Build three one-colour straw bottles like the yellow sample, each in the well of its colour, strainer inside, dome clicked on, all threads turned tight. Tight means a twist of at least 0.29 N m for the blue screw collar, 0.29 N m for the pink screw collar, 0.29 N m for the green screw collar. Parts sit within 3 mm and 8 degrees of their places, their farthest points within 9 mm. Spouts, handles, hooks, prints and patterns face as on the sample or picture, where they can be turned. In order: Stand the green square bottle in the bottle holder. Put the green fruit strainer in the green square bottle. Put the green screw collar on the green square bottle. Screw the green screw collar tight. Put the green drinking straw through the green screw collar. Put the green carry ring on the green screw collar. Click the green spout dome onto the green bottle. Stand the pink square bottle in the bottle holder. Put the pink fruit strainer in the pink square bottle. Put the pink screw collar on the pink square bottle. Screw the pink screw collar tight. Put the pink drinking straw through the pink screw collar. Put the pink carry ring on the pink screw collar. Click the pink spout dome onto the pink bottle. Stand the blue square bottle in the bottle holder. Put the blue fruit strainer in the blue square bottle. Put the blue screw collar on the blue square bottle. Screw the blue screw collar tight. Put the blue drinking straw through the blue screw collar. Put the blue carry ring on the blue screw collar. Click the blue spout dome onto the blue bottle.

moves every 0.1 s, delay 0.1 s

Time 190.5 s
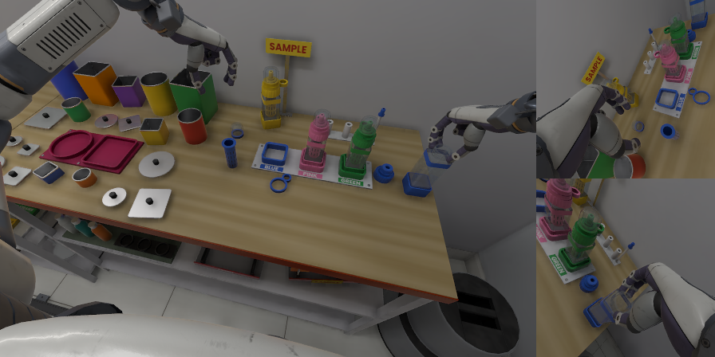C552 R598596348499600500474500597031t514523625i524569625m505568625r490543556l478542551e638543249 L471571375500600500420500440052t515487624i524420625m507420625r490460566l479461559e391554314

R500521499
R500523500
R501521500
R501516500
R501512499
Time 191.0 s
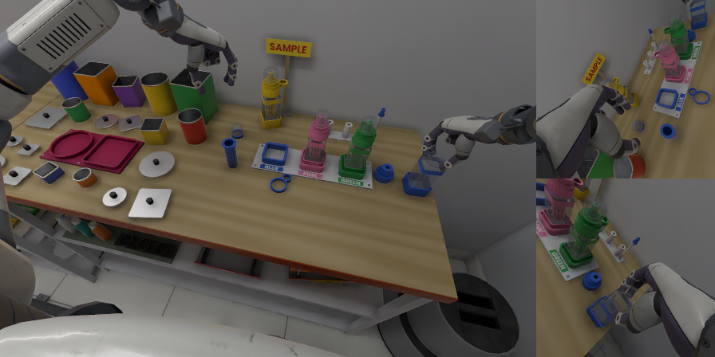C552 R598602348498600501475499597031t514523624i524569625m505568625r490543556l478542551e638546249 L471571375500600501420500440052t515487624i524420625m507420625r490460566l479461559e391554314

R500512499
hold
Rt504528491
hold
R500504499
R500491499
